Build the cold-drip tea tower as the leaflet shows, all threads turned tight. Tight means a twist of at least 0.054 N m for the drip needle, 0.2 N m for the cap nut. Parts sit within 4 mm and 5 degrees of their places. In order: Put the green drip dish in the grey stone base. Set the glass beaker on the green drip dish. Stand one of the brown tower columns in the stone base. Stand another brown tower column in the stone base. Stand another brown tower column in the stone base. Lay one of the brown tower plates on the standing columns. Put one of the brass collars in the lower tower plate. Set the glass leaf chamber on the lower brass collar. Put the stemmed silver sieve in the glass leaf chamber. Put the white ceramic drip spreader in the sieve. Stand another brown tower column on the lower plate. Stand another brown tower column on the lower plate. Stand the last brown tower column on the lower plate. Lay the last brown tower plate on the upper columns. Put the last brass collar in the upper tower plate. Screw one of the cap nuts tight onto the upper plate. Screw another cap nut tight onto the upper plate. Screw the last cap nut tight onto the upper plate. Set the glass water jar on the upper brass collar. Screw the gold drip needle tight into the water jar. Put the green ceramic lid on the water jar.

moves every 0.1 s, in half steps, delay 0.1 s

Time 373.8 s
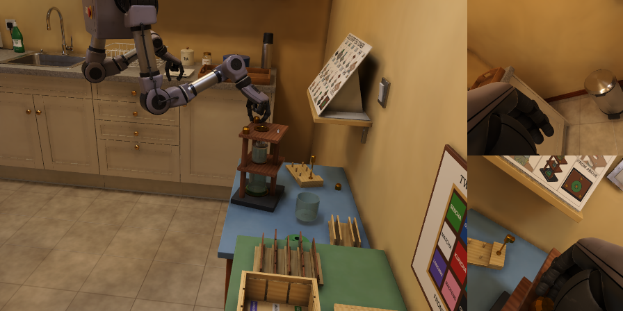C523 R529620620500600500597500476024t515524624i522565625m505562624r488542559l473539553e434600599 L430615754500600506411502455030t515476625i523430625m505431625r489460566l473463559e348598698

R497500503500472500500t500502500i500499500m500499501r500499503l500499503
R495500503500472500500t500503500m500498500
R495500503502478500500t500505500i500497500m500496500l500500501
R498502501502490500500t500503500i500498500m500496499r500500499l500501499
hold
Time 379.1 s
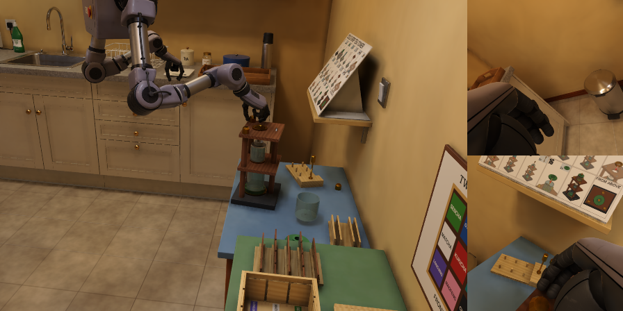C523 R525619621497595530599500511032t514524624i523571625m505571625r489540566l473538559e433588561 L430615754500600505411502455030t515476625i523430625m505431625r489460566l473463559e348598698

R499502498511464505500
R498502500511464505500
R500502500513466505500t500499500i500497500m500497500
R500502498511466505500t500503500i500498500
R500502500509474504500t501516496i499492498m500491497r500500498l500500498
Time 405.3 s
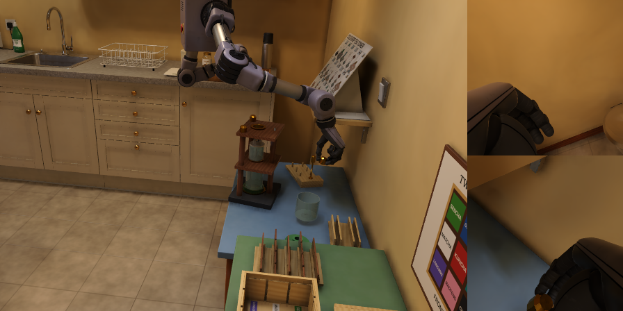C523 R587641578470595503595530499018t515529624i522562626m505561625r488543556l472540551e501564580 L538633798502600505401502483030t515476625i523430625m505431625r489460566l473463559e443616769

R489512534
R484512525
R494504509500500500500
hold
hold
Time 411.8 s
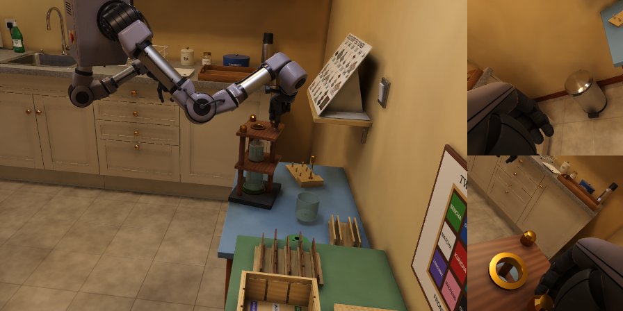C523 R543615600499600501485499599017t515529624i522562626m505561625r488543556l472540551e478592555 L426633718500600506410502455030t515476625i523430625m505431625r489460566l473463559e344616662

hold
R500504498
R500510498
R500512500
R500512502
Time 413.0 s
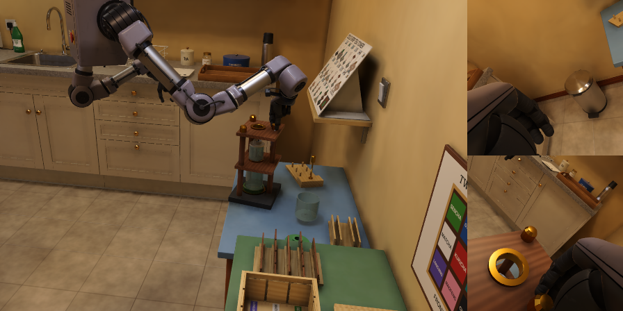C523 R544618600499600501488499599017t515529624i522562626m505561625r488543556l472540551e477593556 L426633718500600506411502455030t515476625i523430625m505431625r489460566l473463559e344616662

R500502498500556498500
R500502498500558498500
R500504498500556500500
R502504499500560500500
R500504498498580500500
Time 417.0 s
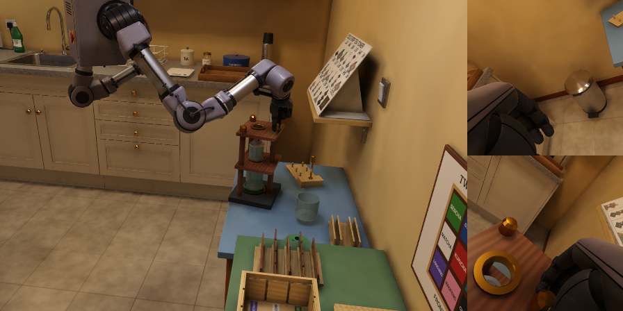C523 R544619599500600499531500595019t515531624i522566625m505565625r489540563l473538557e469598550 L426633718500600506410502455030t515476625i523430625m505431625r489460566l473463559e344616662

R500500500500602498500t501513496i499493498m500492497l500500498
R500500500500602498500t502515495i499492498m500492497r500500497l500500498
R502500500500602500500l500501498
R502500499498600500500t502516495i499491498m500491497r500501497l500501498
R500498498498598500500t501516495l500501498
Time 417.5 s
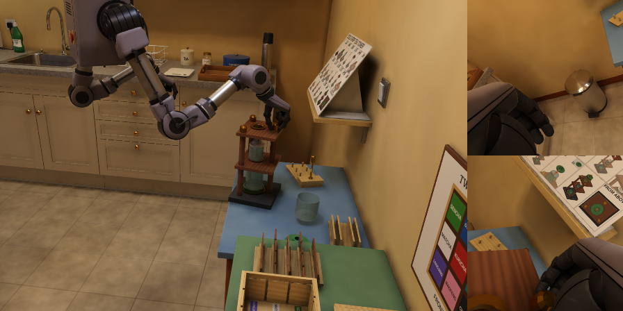C523 R544619600500600501595500532018t516531623i522565624m505563624r489540559l473538554e455609563 L426633718500600506411502455030t515476625i523430625m505431625r489460566l473463559e344616662

R500500498498600501500
R500500498498600501500r500501498l500501498
R500500498496602501500
R501500496496602501500
R501498496498598500500t500513496i500494498m500495498r500501500l500501500
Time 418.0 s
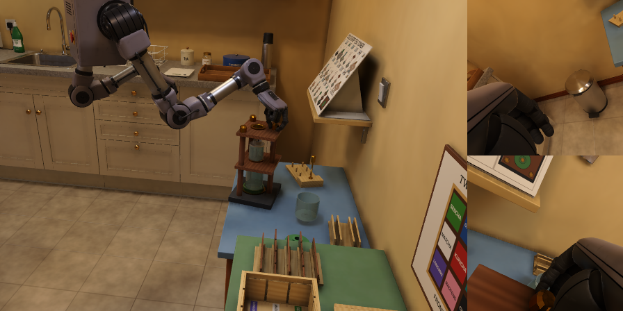C523 R544619600500600501582501443017t516531624i522565625m505563624r488542556l472540551e453608589 L426633718500600506411502455030t515476625i523430625m505431625r489460566l473463559e344616662

R499498496498584500500t500505499i500498500m500498500r500500501l500500501
R499498496498562501500t500501500i500501500m500501500
R499500496498534501500t500500499i500501500r500499500l500499500
Ri500501500m500502500
R500500498500502500500t501501499i500502500m500502500
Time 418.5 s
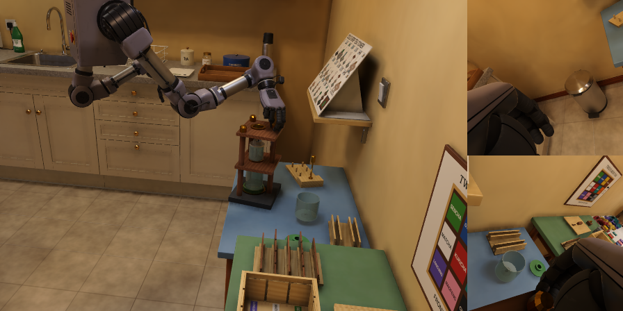C523 R543619599500600500539500408022t515528624i522565625m505563625r488542556l472539552e461601599 L426633718500600506410502455030t515476625i523430625m505431625r489460566l473463559e344616662

Rt501500500m500502500
Ri500501500
Rt500501500m500501500
Ri500499500
R502500500
Rt500502500
R502500500
Rt501503499
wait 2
R500500500500478500500t500500501i500501501m500501501r500498510l500498508
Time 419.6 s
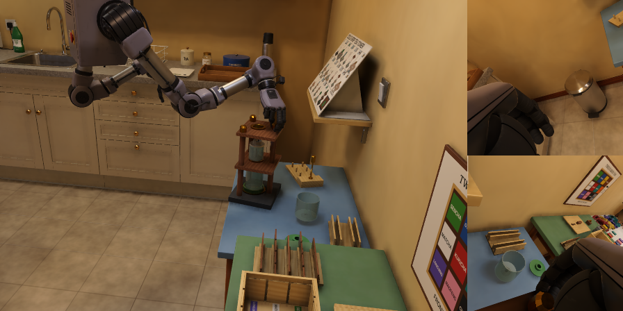C523 R544619600500600500539500408024t515527624i522566625m505566625r488542556l472539551e462600599 L426633718500600506410502455030t515476625i523430625m505431625r489460566l473463559e344616662

R502500500500452500500
R500502500500426500500
R500502500500408500500
R498500500500400500500
R500500500500400500500
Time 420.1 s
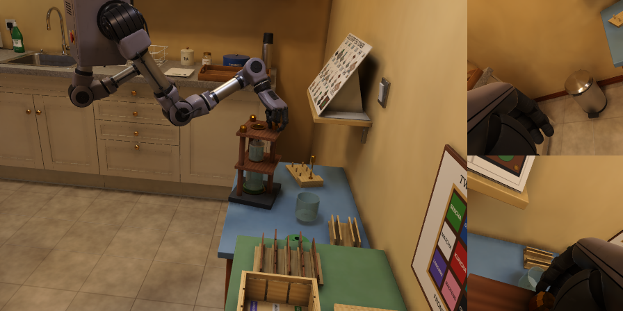C523 R544620600500600500584500445025t515527625i522567626m505567626r489540566l473537559e455607593 L426633718500600506410502455030t515476625i523430625m505431625r489460566l473463559e344616662

R500500500502400499500
R500500500502400499500
R498500500502398500500
R500500500502400500500
R500500500502398500500
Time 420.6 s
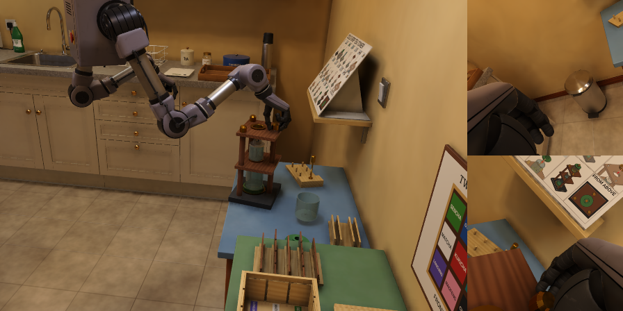C523 R544620600500600499594500534025t515527625i522567626m505567626r489540566l473537559e454610570 L426633718500600505410502455030t515476625i523430625m505431625r489460566l473463559e344616662

R498500500501398502500
R498500500501398502500i500500499
R500500500501398502500
R500500498501398502500
R500498498503402503500t500503500i500499500m500498500
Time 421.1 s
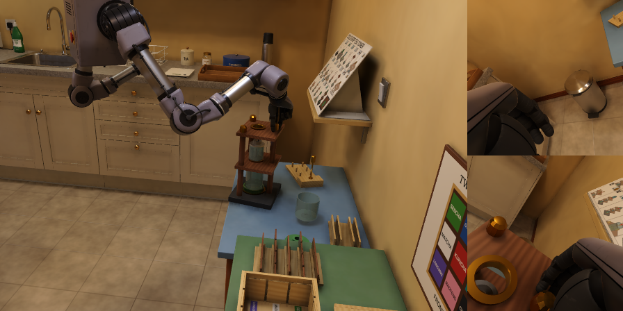C523 R544620600501600499528501596025t515527625i522567625m505567626r489540566l473537559e467600551 L426633718500600506410502455030t515476625i523430625m505431625r489460566l473463559e344616662

R500498500503418503500t500504500i500496501m500496500
R500498502501442502500
R500500502500488502500i500500499m500499500
R500500500500534500500t500514496i500496498m500495498r500501499l500501499
R498502500500570500500t501524492i499491497m500490496r500500497l500500497
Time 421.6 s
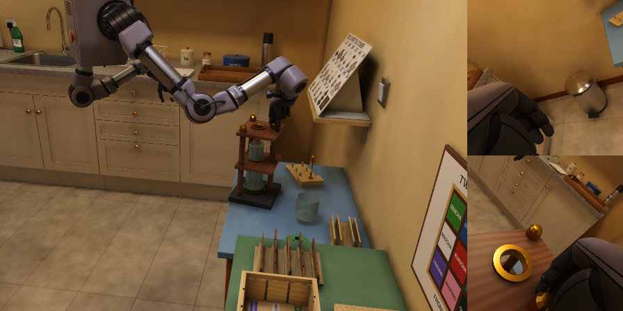C523 R544619600500600500484500599021t516528625i522565625m505564626r489540566l473537559e477593557 L426633718500600506410502455030t515476625i523430625m505431625r489460566l473463559e344616662

R500500500500592500500m500490496
R500500502500600500500t503520493i499490497m500489495r500500497l500500498
R500500502500600500500t503519494i499491498m500490496r500500497l500500498
R501500502500600498500t503517495i499492498m500492497r500500497l500500498
R501500502500600498500t503516495i499493498r500500497l500500498
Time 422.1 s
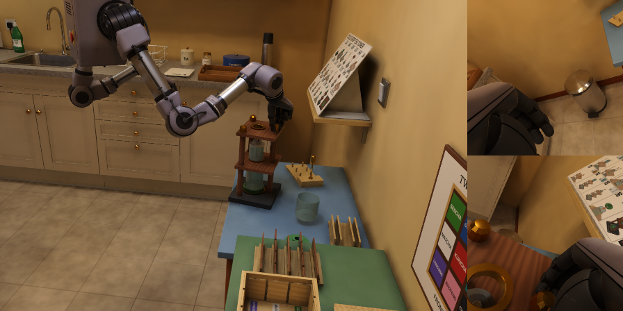C523 R544620600499600500564501577017t514531624i522564625m505563625r489540561l473538555e463603551 L426633718500600506411502455030t515476625i523430625m505431625r489460566l473463559e344616662

R502500500500600500500t503515496i500494499m500494498r500501497l500501498
R502500500500602500500t502512496i500496499m500495498l500501498
R502500500498602500500t502511497m500496498r500501498l500501498
R502500500498602501500t501509498i500497499m500497499r500501498l500501498
R502500500496602501500
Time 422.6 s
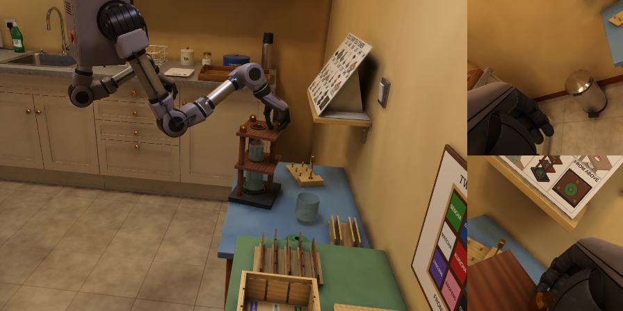C523 R544620600500600502600500496018t515530625i522564625m505562625r488541557l473539552e453611574 L426633718500600506411502455030t515476625i523430625m505431625r489460566l473463559e344616662

R500500500496604501500t501512497r500501499l500501499
R500500500498602501500t501512497r500501499
R502500500498598501500t501509498m500498499
R502500500498582501500t500503500i500499500m500499500
R500498498498558501500t500499500i500501500m500501500r500499501
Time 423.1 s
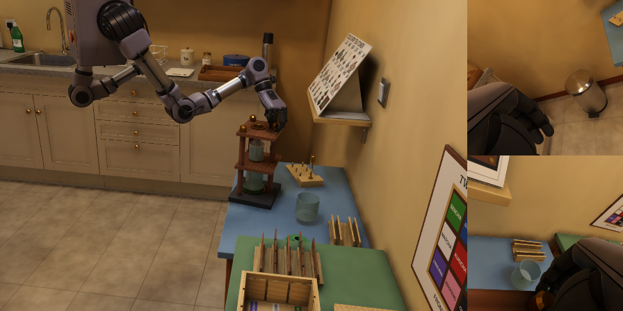C523 R544620600501600501558500418019t515529625i522564625m505563625r488543556l472540551e457605595 L426633718500600506411502455030t515476625i523430625m505431625r489460566l473463559e344616662

R500500498498512501500t501499500
R500500500498468501500i500501500m500501500
R498502500500430502500t501500500i500502500m500501500
R500502500500410502500t501498500i500503500m500503500
R500500498500400500500i500502500
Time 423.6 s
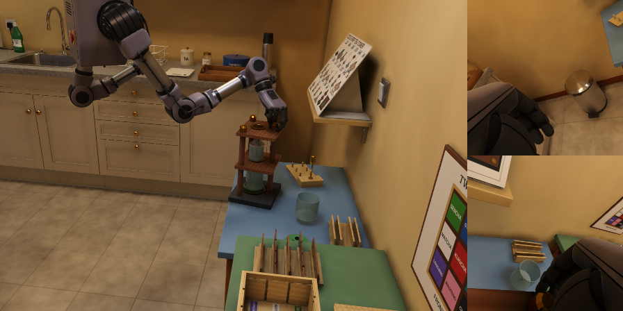C523 R544619600500600500572500430023t515527625i522566625m505564625r488542557l472540551e457605595 L426633718500600506410502455030t515476625i523430625m505431625r489460566l473463559e344616662

R500500500500398500500t500498499i500499500
R500500500500398500500t500500499i500499500m500501500r500499503l500499503
R500500500500398500500m500501500r500499505l500499504
R500500500502398500500t499501500r500499506l500499505
R498500500502398500500r500499506l500499505
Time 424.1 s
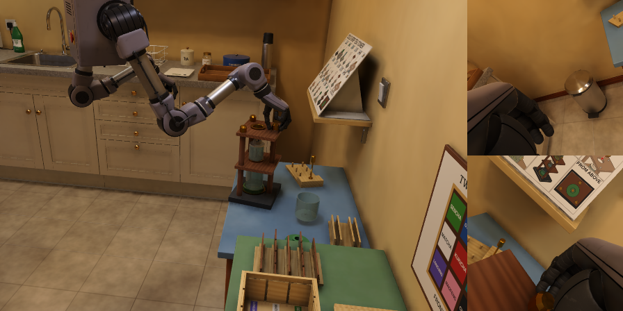C523 R544619600500600499599500517026t516525624i522567625m505567625r489541560l473539554e453611576 L426633718500600505410502455030t515476625i523430625m505431625r489460566l473463559e344616662

R498500500502400500500l500499504
R500500500501398502500t500501500
R500500500501398502500r500500501
R500498500501400502500l500500501
R500498500501398502500
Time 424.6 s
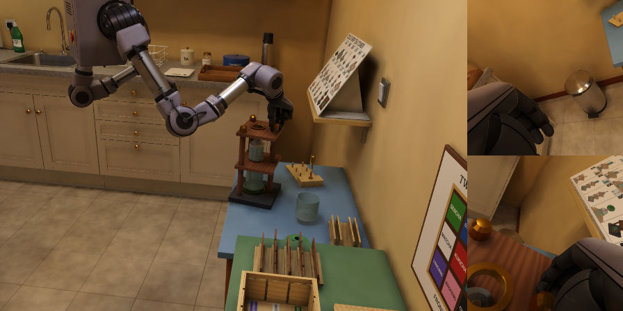C523 R544620600501600499547501588025t515526624i522567625m505567625r489540565l473538559e463603552 L426633718500600506410502455030t515476625i523430625m505431625r489460566l473463559e344616662

R500498498501400502500t500502500i500499500m500498500
R500498498503418503500t500505500i500496500m500495500
R500500500503442503500t501510497i500495499m500495498l500500499
R500500500500488500500t502524491i499488496m500489495r500501498l500500497
R500500500500534500500t504536483i499482493m500484492r500500497
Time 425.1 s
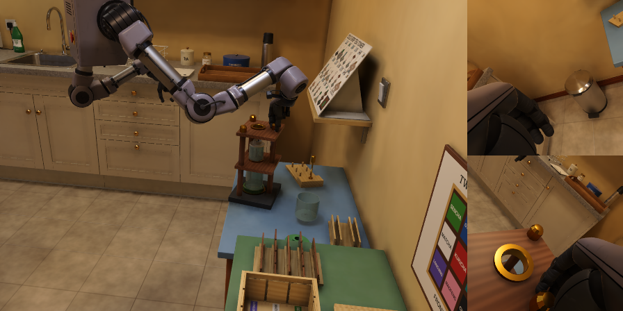C523 R544619600500600500478500598019t515530624i522565625m505563625r489540566l473538559e477593557 L426633718500600506411502455030t515476625i523430625m505431625r489460566l473463559e344616662

R500500500500570500500t503534485r500500497
R500498502500590500500t505534485r500500497l500500498
R500498502500598500500t505532486m500486494r500500497l500500498
R502500500500602500500t505529488i499485495m500487495r500500497l500500498
R502500500500600500500t504526490i499487496m500489496r500501497l500500498
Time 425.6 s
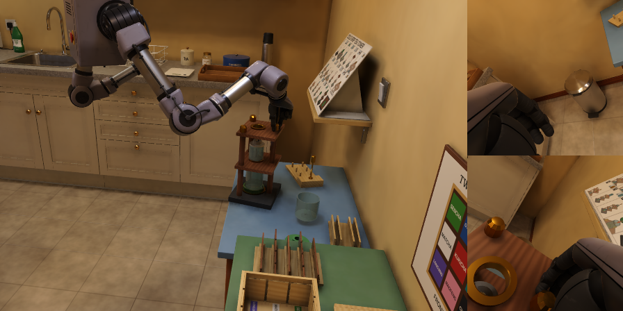C523 R544620600500600499540501592017t514531624i522564625m505563624r489540561l473538555e466600550 L426633718500600506410502455030t515476625i523430625m505431625r489460566l473463559e344616662

R502498500500602498500t504523492i499489497m500491497r500501497l500501498
R502500500500602498500t503520493i499490497m500492497l500501498
R502500500498600500500t503518494i499491497m500493497r500501498l500501498
R502500500498602501500t502516495i499492498m500494498
R502500500498600501500t502515496m500495498r500501499l500501499
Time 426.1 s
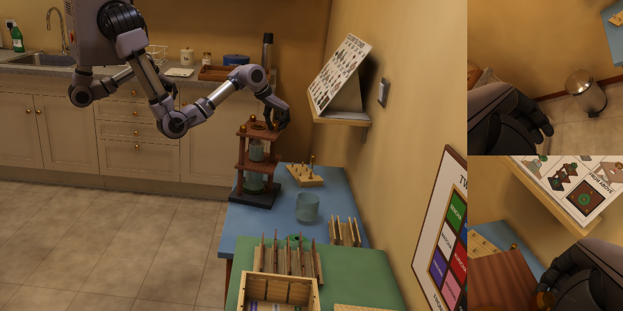C523 R544620600500600501599500513017t515531624i522564625m505563625r488542557l473539552e454610569 L426633718500600506411502455030t515476625i523430625m505431625r489460566l473463559e344616662

R502500499498600501500t502516495r500501499l500501499
R502500499498600501500t502517495l500501499
R500500498496600501500
R500500498496598501500t502513496i500495498m500496498
R500498498498584501500t501504499i500498500m500499500
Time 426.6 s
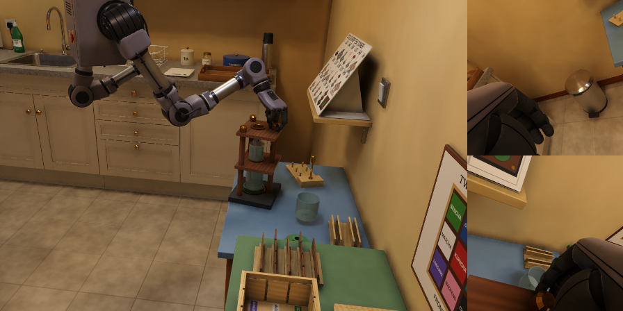C523 R544620600501600501571500429018t515530624i522564625m505562624r488543556l472540551e455607592 L426633718500600506411502455030t515476625i523430625m505431625r489460566l473463559e344616662

R500498498498562501500t500499500i500501500m500501500
R500498498498536501500
Ri500501500m500501500
Rt501501500i500502500m500502500
Rt501498500i500503500m500504500
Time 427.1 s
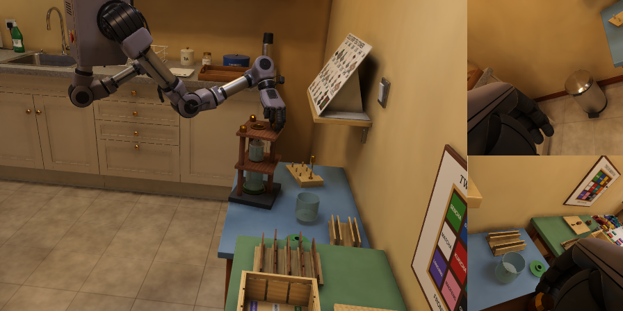C523 R544619600501600500539499408022t514527625i522565625m505563624r488543556l472540551e462600599 L426633718500600506410502455030t515476625i523430625m505431625r489460566l473463559e344616662

Rm500503500
R500502500500498502500t500500499i500501500m500501500
R500502500500480502500m500499500r500499501l500499501
R500502502500456500500t500501500m500500501r500499505l500499504
R498502500502430500500r500499505l500499504
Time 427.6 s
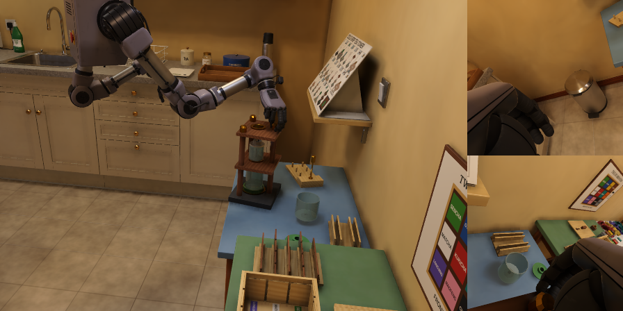C523 R544619600500600500548500412025t515526624i522567625m505566624r488542556l472539551e461601598 L426633718500600506410502455030t515476625i523430625m505431625r489460566l473463559e344616662

R498502500502410500500r500499504l500499504
R500500498500402500500r500499503l500499503
R500500500500400500500
R500500500500400498500
R498500500500398498500r500500501
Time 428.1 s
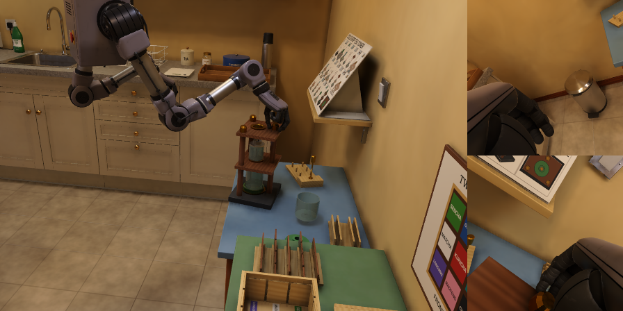C523 R544620600500600499597500477025t515526624i522567625m505567625r489541562l473538557e453609586 L426633718500600506410502455030t515476625i523430625m505431625r489460566l473463559e344616662

R498500500502398500500
R500500500502398500500
R500500500502400500500
R500500500501400502500
R500500500501398502500
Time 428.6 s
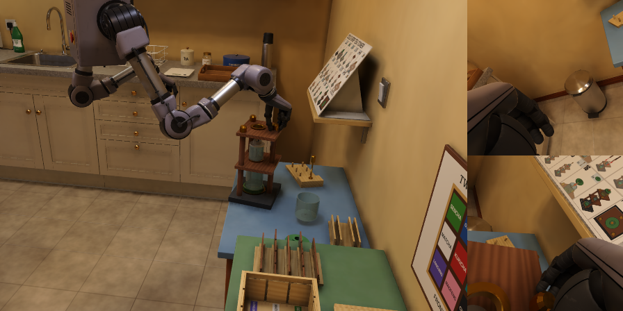C523 R544620600501600499577500564025t515527624i522567625m505567625r489541563l473538557e457608559 L426633718500600505410502455030t515476625i523430625m505431625r489460566l473463559e344616662

R500500498503398503500
R498500500503400503500
R500500500501402502500t500501500i500499500m500498500r500499503l500500503
R500500500502416500500t500505500i500496500m500496500
R500498500501440502500
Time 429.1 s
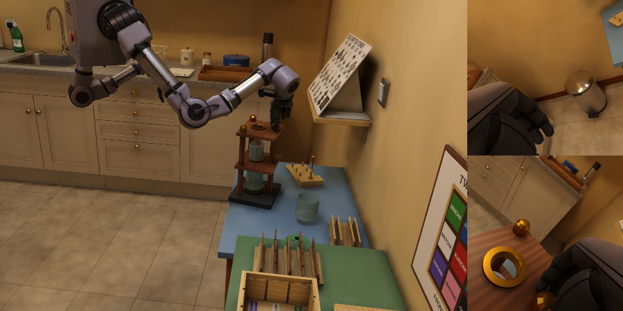C523 R544620600501600499496501600024t515527624i522567625m505566625r489540565l473538558e473596553 L426633718500600506411502455030t515476625i523430625m505431625r489460566l473463559e344616662

R500500500500484502500t501513497i500495499m500494498r500501500l500500499
R500500500500530502500t502525490i499489496m500488494r500500497l500500497
R498500500500568500500t502528489i499488496m500488494
R500500500500590500500t502524491i499490496m500490495r500500497l500500498
R500500502500598500500t503524491i499488496m500487495r500500497l500500498
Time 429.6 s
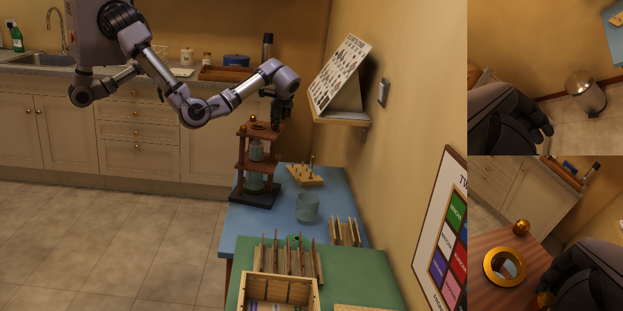C523 R544620600500600499511501599017t515531624i522564625m505563625r489540563l473538557e473596553 L426633718500600506410502455030t515476625i523430625m505431625r489460566l473463559e344616662

R500500502500600498500m500488495r500500497l500500498
R502500500500600498500t504523492r500500497l500500498
R502500500500602498500t504522492i499489497m500489496r500501497l500501498
R502498500500600500500t503521493i499490497r500501497l500501498
R502500500498600500500t503520493m500490496l500501498
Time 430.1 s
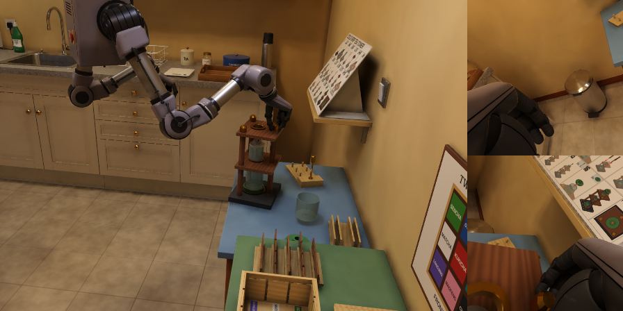C523 R544620600500600501586500550017t515531624i522564625m505563625r488541558l473539554e458607557 L426633718500600506411502455030t515476625i523430625m505431625r489460566l473463559e344616662

R502500500498602500500t502518494i499491497m500491496r500501498l500501498
R500500500498600500500t502517495i499492498m500492497l500501498
R500500498498600501500m500493497r500501499
R500500500498600501500t502516495r500501499
R500500500498602501500i499493498
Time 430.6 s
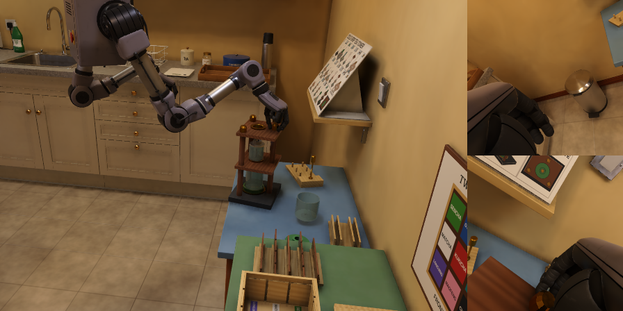C523 R544620600500600501592501461018t516530624i522564625m505562625r488542556l472540551e452610585 L426633718500600506411502455030t515476625i523430625m505431625r489460566l473463559e344616662

R500500500498598501500t501512496i500494498m500495498
R500498498498582501500t500505499i500498499m500498499
R500498498498562500500t500499500i500501500m500501500r500499501
R500498498498518500500
R500500500500470502500t501500500i500501500m500501500
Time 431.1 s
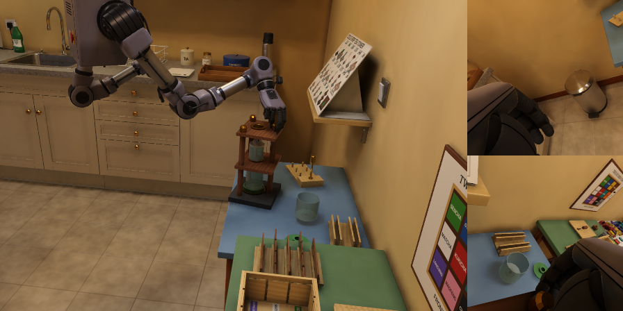C523 R544620600501600500543500410021t515528625i522565625m505563625r488542556l472540551e460601598 L426633718500600506411502455030t515476625i523430625m505431625r489460566l473463559e344616662

R500502500500432502500t501500500i500501500m500501500
R500502500500410500500t500499500i500502500m500502500
R499500498500400498500m500502500
R499500498500398500500
R500500500500398500500i500499500
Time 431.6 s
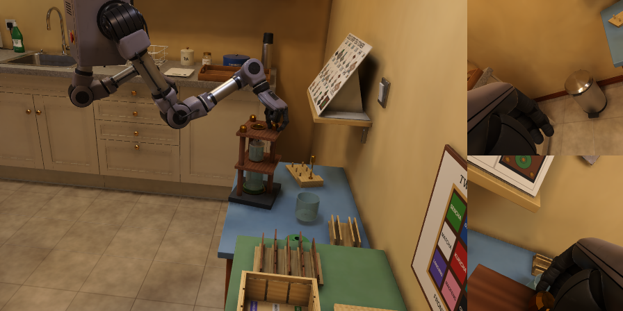C523 R544620600500600500592500460024t516527625i522567625m505565625r488542556l472540551e453608590 L426633718500600506410502455030t515476625i523430625m505431625r489460566l473463559e344616662

R500500500502400500500t500499500i500499500
R500500500502400500500r500500502l500499502
R500500500502398499500m500501500
R500500502502396500500t499500500r500499504l500499503
R498500500502398500500
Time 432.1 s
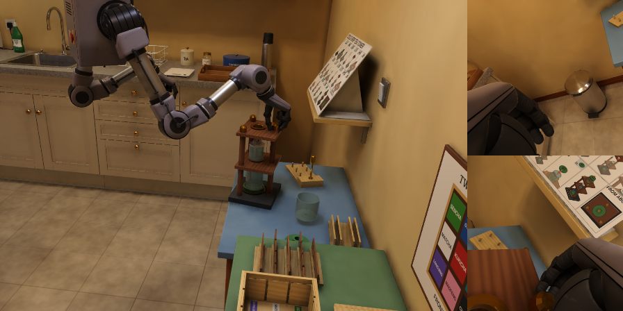C523 R544620600500600499587500549025t516526624i522566625m505566625r488542558l473539553e456609564 L426633718500600505410502455030t515476625i523430625m505431625r489460566l473463559e344616662

R500500500504400501500
R498500500503400503500i500501500
R500500500501400502500
R500500500502400500500t500501500i500500501m500499500r500499506l500499505
R500498500502416500500t500505500i500496500m500496500
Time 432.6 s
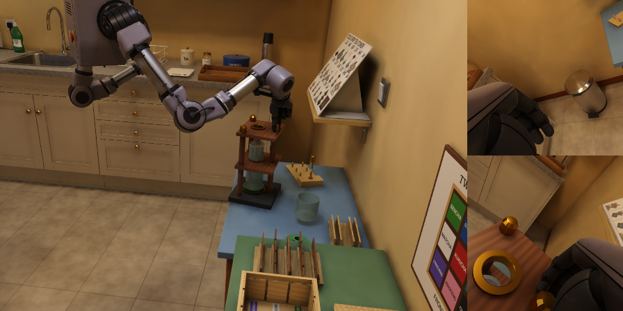C523 R544620600501600499513501599025t515527624i522567625m505567625r489541561l473539554e470598551 L426633718500600506410502455030t515476625i523430625m505431625r489460566l473463559e344616662

R498498501501436502500r500500504
R498500501501482502500t501514496i499493498m500494498r500501500
R500500500500528502500t503529489i499487496m500488495r500500497l500500498
R500502500500568500500t503534485i499485494m500487493r500500497
R500500500500592500500t503529488i499487495m500488494r500500497l500500497
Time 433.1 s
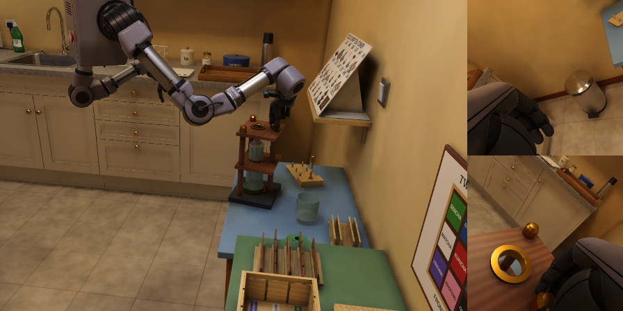C523 R544620600500600499494501600018t515531624i522564625m505563625r489540564l473538558e476594556 L426633718500600506410502455030t515476625i523430625m505431625r489460566l473463559e344616662

R500500502500602500500t504527489i499486495m500488495r500500497l500500498
R501500502500600498500t505525490i499487496r500500497l500500498
R501500502500602498500t505524491r500500497l500500498
R502500500500600498500t504523492i499489497m500490496r500501497l500500498
R502500500500602500500t503521493m500491497r500501497l500501498
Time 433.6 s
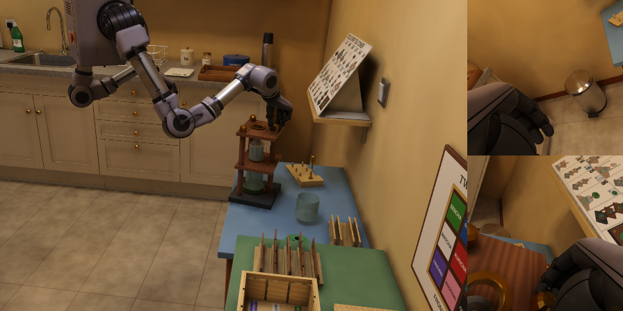C523 R544620600500600500576500565017t515531624i522564625m505563624r489540560l473538555e461605553 L426633718500600506411502455030t515476625i523430625m505431625r489460566l473463559e344616662

R502500500498600500500t502519493i499490497m500492497l500501498
R502500500498600500500t502518494i499491497r500501498l500501498
R500500498498604500500t502517495i499492498m500494498
R500500498498602501500m500493498r500501499l500501499
R500500498498600501500t503518495r500501499l500501499
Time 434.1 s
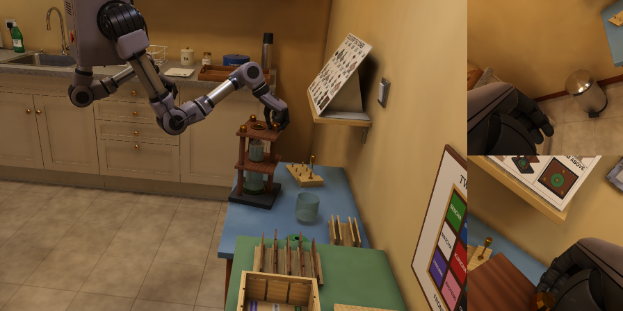C523 R544620600500600502597500478018t515530624i522564625m505563625r488542556l473539552e452611580 L426633718500600506411502455030t515476625i523430625m505431625r489460566l473463559e344616662

R500500498498600501500t503517495
R500500500498598501500t502514496i499494498m500495498
R500500500498582501500t500505498i500497499m500499499
R500500498498566501500t499500500i500501500m500501500r500499501
R500500498498536500500t500499500
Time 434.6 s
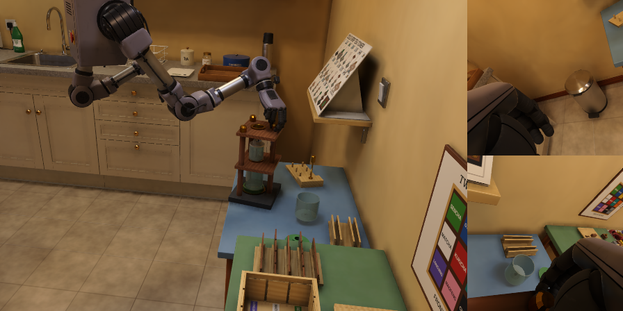C523 R544620600500600500548500412019t515529624i522564625m505563625r488543555l472540551e459603597 L426633718500600506411502455030t515476625i523430625m505431625r489460566l473463559e344616662

R500498498498512500500i500501500m500501500
Rt501500500i500501500m500502500
R500500500t500499500i500503500m500503500
Rt500497499i500503500m500504500
R500500500502498500500t500500499i500500499m500501500
